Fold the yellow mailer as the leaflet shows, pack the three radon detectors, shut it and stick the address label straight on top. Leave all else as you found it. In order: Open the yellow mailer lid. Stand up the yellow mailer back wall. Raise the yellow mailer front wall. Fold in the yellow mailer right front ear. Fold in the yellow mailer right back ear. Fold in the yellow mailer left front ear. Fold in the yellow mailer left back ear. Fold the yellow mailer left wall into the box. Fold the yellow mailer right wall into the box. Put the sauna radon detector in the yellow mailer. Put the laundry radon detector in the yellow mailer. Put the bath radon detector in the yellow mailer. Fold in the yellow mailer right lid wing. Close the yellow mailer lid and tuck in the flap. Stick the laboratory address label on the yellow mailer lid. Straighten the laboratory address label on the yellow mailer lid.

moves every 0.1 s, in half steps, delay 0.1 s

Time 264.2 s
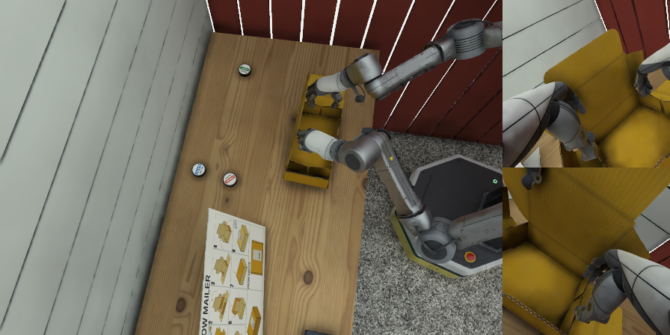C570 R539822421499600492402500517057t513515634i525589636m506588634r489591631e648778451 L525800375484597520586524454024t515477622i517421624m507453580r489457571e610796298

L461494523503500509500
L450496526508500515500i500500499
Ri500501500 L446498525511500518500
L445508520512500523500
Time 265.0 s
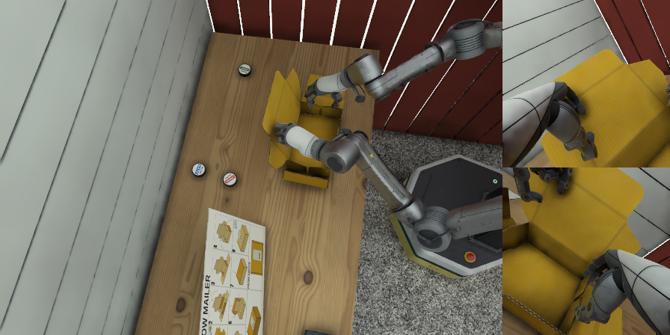C570 R539822421498600492402499517059t513514634i525590636m506589634r489591631e648778451 L504802383462587532576549458023t515477622i517423623m507453580r489457571e609797306

L543484484491498482500
L568482459486502477500
L571492437488506479500t500501500i499497500
L554506423495516490500
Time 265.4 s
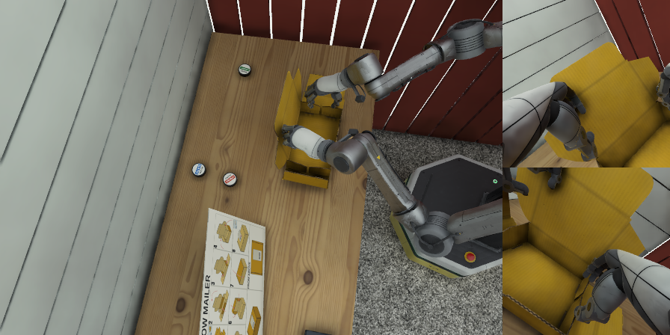C570 R539822421498600492402500517058t513515634i525590636m506589634r489591631e648778451 L515799375472592526581537455025t515477622i517420624m507453580r489457571e610797298

L533516418502528501500t500502500
L516520423506536508500
L507522431509536511500t500502500
L502520435510536514500
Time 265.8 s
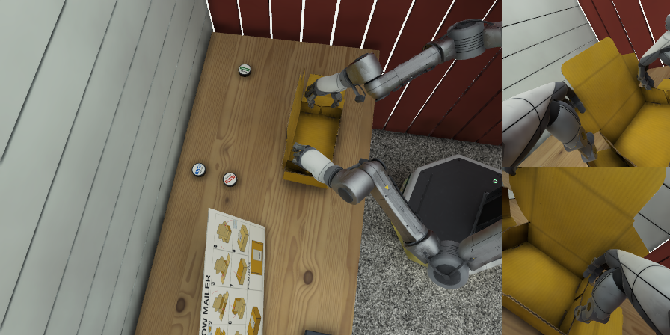C570 R539822421498600492402500517058t513515634i525590636m506588634r489591631e648778451 L520803360474590535567542439028t515479622i516418624m507453580r489457571e615791275

L502522435510536514500t500502500i500499500
L500522435510534514500e493424410
L500522435508534513500i500499500e492432432
L498520441508532513500t500501501i500499501e495458463
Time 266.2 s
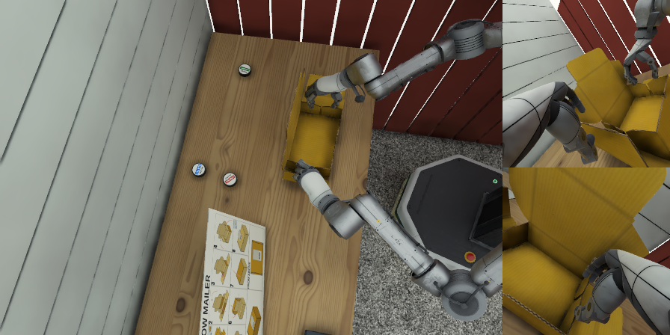C570 R539822421499600492402500517058t513515634i525590636m506588634r489591631e648778451 L519807347475585546546553428030t514481622i516417624m507453580r489457571e615778258

L499514449509528511500e499488489
L503508472506518506500e501504503
L503502490
hold
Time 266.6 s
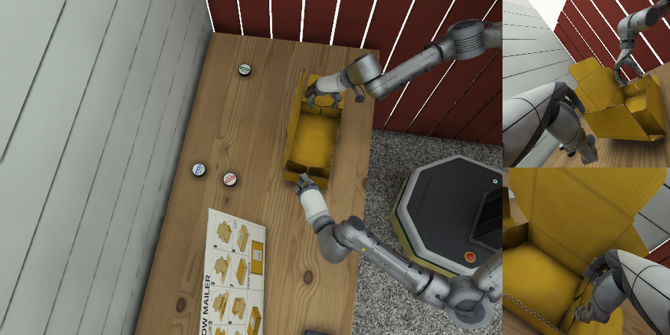C570 R539822421499600492402500517058t513515634i525590636m506588634r489591631e648778451 L519809341476581553533558426031t514482623i516417625m507453580r489457571e615777256

hold
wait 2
L503500503
hold
hold
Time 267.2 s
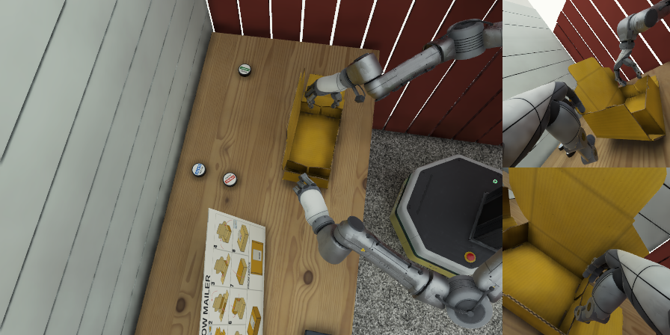C570 R539822421499600492402500517058t513515634i525590636m506588634r489591631e648778451 L520809341477581553533558426031t514482623i516417625m507453580r489457571e615777256

hold
L502526507503500503500t500502501i500499501
L501550509507500504500t500502502i500498502
L503558509509500505500
